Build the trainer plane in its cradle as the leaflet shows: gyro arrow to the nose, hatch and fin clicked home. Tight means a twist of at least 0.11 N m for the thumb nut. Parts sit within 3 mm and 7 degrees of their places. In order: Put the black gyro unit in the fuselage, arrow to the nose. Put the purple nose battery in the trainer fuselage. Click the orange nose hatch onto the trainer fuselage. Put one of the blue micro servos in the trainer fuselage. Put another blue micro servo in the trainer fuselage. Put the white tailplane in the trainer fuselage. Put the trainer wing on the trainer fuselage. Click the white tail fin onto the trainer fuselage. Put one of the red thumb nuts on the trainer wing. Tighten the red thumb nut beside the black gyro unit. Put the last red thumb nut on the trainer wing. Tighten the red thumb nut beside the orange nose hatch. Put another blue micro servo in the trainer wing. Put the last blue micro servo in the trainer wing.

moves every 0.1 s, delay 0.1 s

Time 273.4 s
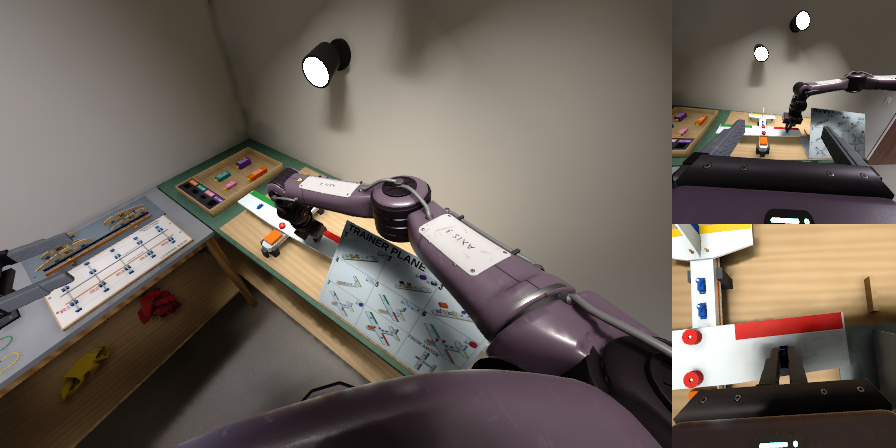C549 R486658371523592531581499441011e531568316 L385585304574507567567489427110e382578192 E486549

hold
hold
R502499500
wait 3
R503500499501499500500
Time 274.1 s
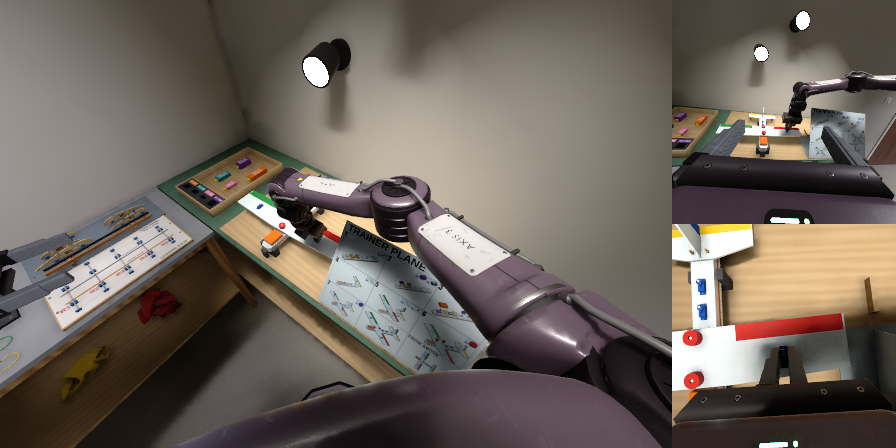C549 R486658372523592531581499441011e530568315 L385585304574507567567489427110e382578192 E486549

R504501501501498501500
R503502501500498501500
R502502500
hold
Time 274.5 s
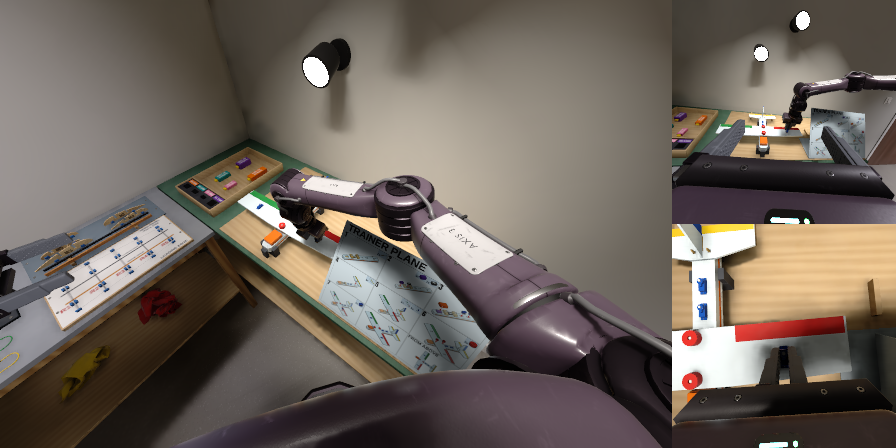C549 R487659372522592532582500443011e532569316 L385585304574507567567489427110e381578192 E486549

R501501498
R501502498
R502502498
R502501499
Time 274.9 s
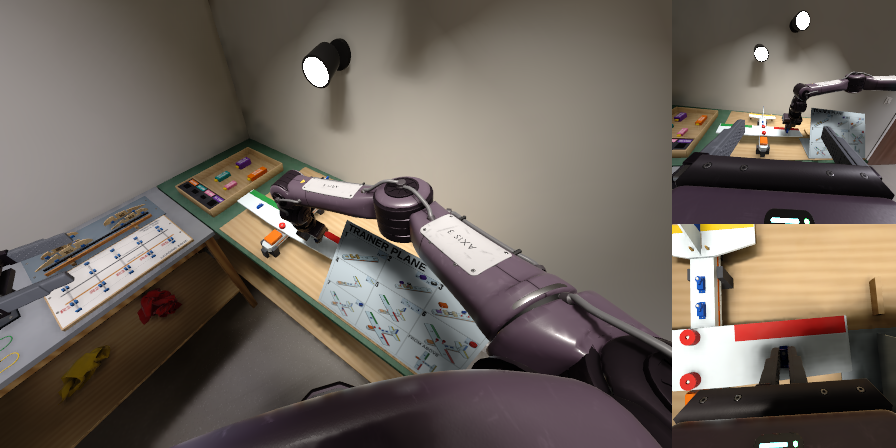C549 R487660372522592532582500443011e532569316 L385585304574507567567489427110e382578192 E486549

hold
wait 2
R502500498
R502500497501500499500
hold
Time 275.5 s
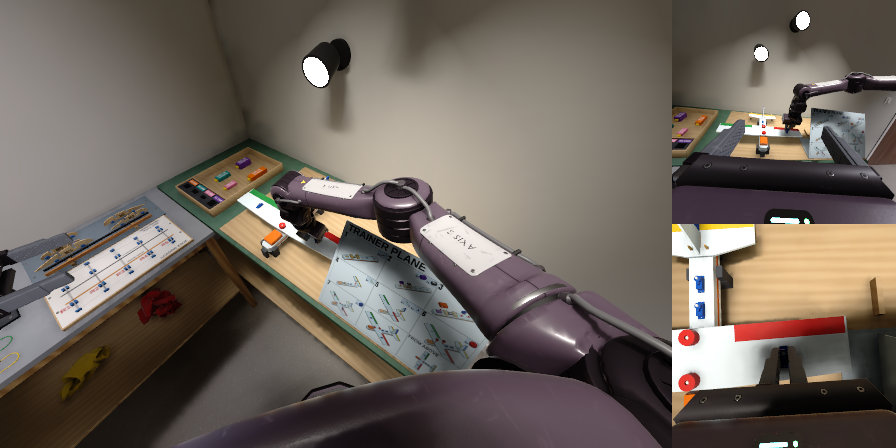C549 R487661372522592532582500443011e532570316 L385585304574507567567489427110e382578192 E486549

hold
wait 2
R501499498
R501498499
hold
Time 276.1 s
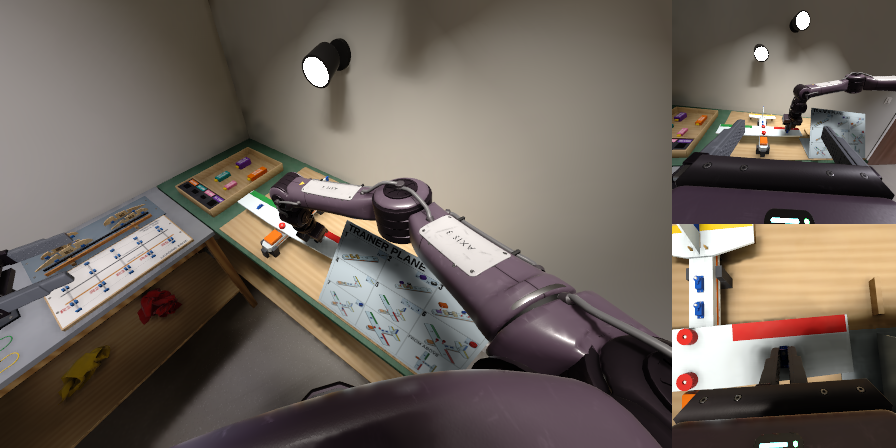C549 R487661372523592533582500443011e531570316 L385585304574507567567489427110e382578192 E486549

R502499500
hold
R502499498
hold
hold
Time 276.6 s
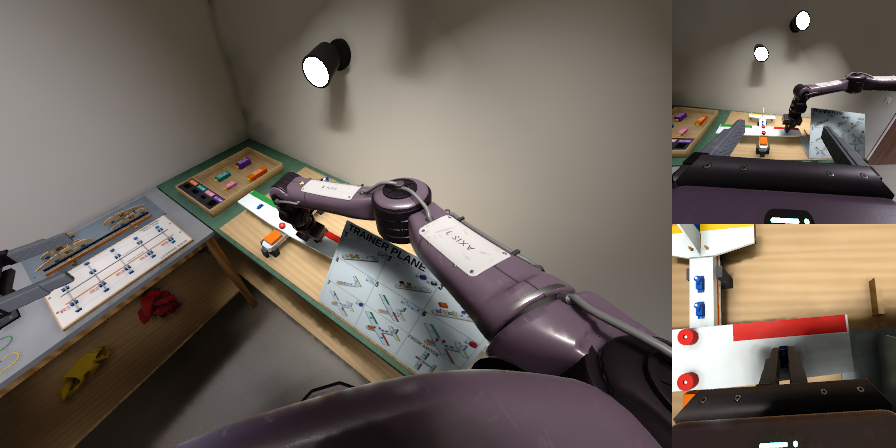C549 R487660372523592533582500443011e531570316 L385585304574507567567489427110e382578192 E486549

hold
R502501499
R501504499
R501504498
R502503498
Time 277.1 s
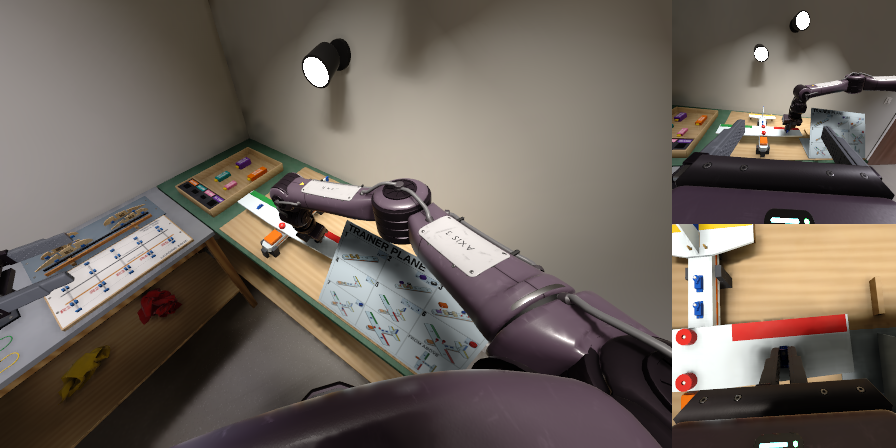C549 R487662372523592533582500443011e531570315 L385585304574507567567489427110e382578192 E486549

R502503499
hold
hold
hold
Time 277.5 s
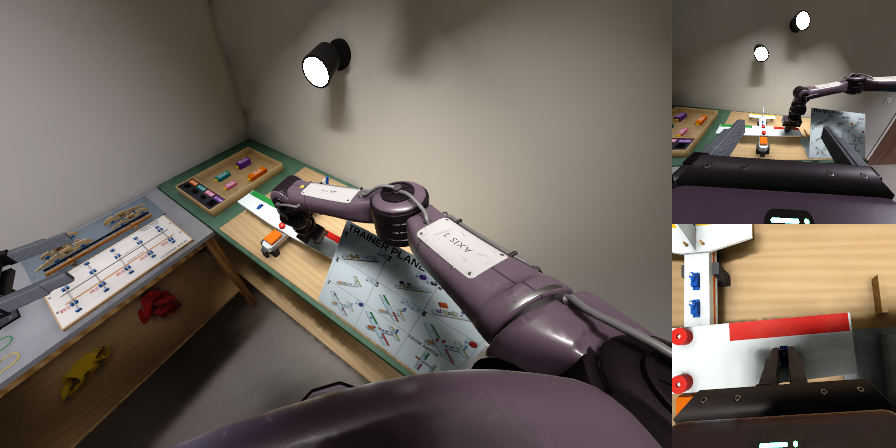C549 R487663372523592533582500443011e531571315 L385585304574507567567489427110e382578192 E486549

R501499499500500500513
hold
hold
hold
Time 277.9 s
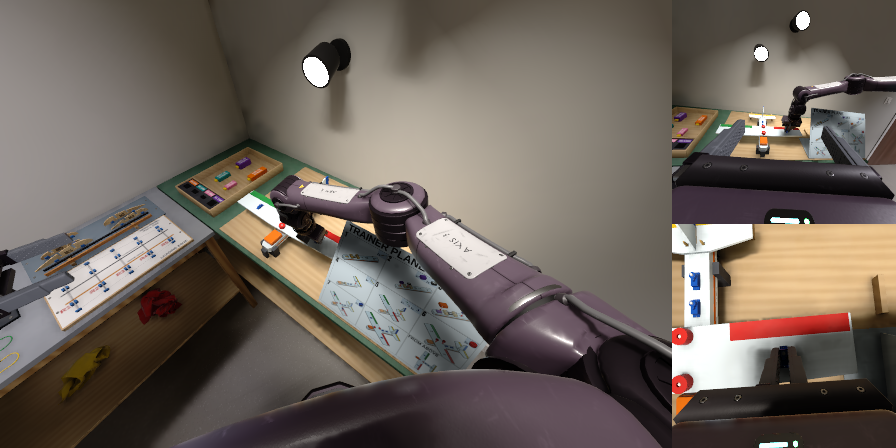C549 R487663372523592533582500443022e530571315 L385585304574507567567489427110e382578192 E486549

hold
hold
R502495498
R502487498
R501481499501498500500
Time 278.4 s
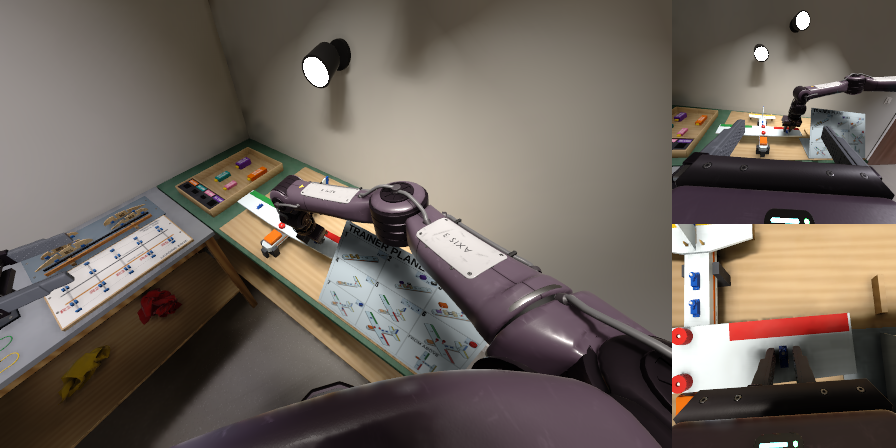C549 R487662372523592533582500443024e531571315 L385585304574507567567489427110e382578192 E486549

R500480500501495499500
R495478502502491499500
R489476504502487499500
R491473503501485500500
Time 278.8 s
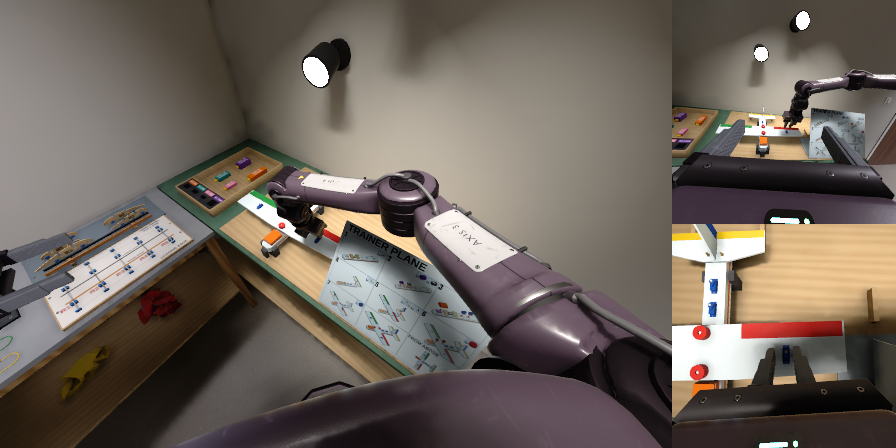C549 R484652373520591537588500452024e534564318 L385585304574507567567489427110e382578192 E486549

R499470499499484501500e519478508
R508471497498486501500e524476508
R511477496498491501500e518478505
R509486496498495500500e508485502
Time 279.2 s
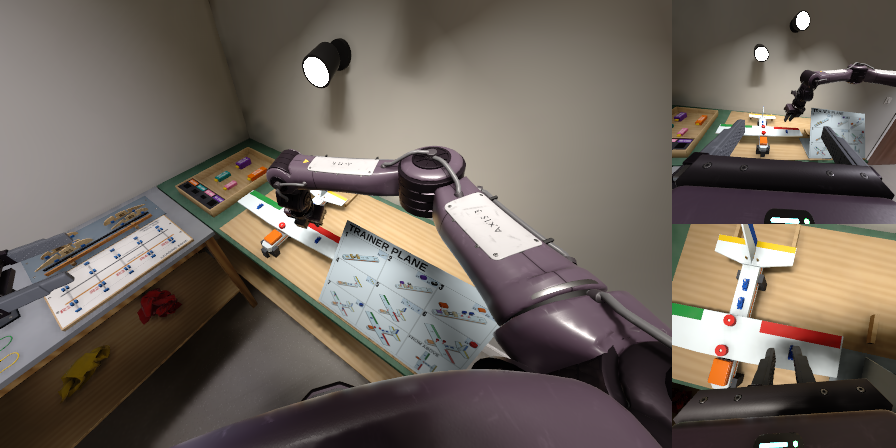C549 R484642373512591540596500470024e542557320 L385585304574507567567489427110e382578192 E486549

R504494497
R502498499500500500500
R501499499
hold
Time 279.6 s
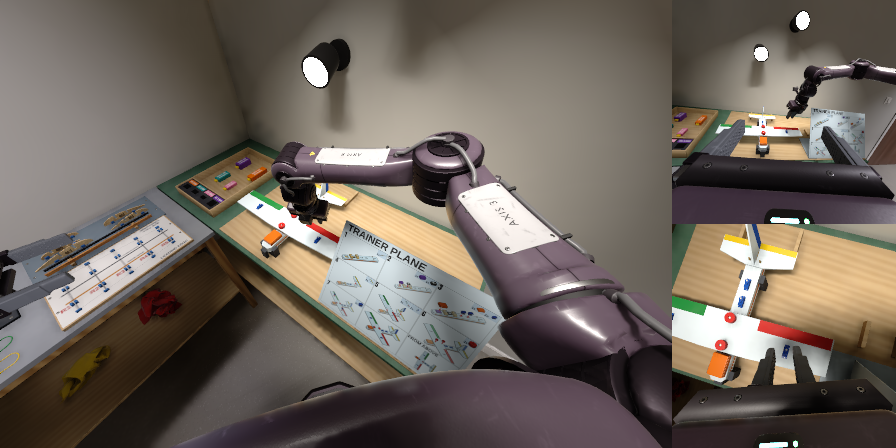C549 R486638372510592539597500475024e545553321 L384585304574507567567489427110e381577192 E486549

hold
hold
hold
hold
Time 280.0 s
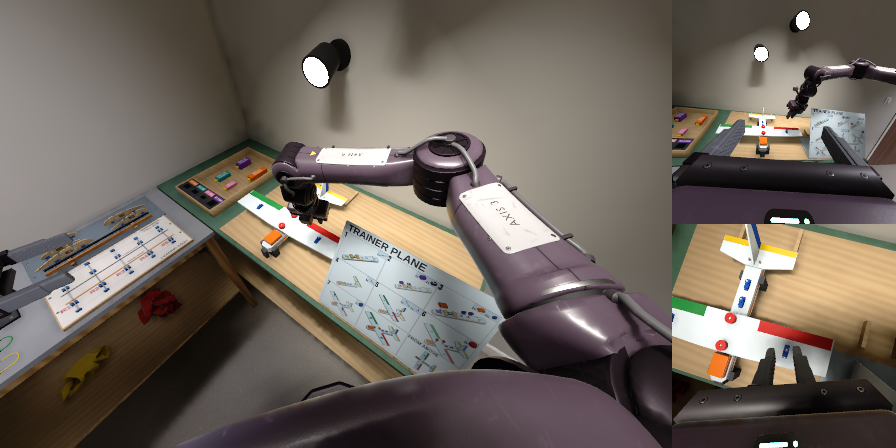C549 R486638372510592539597500475024e545553321 L385585304574507567567489427110e381578192 E486549

hold
hold
hold
hold
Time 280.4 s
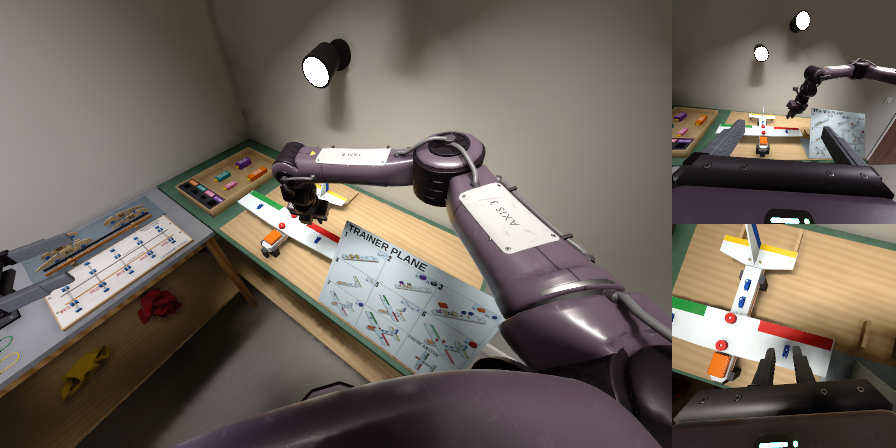C549 R486638372510592539597500475024e545553321 L385585304574507567567489427110e382577192 E486549

hold
hold
hold
hold
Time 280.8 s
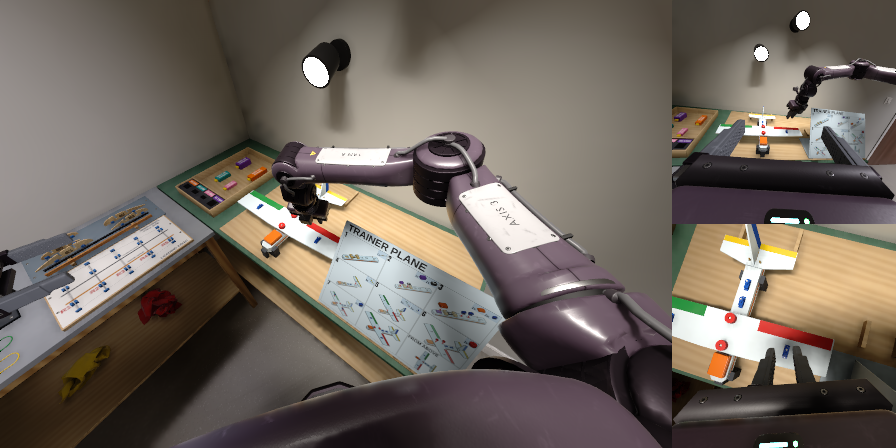C549 R486638372510592539597500475024e545553321 L385585304574507567567489427110e381577192 E486549

done
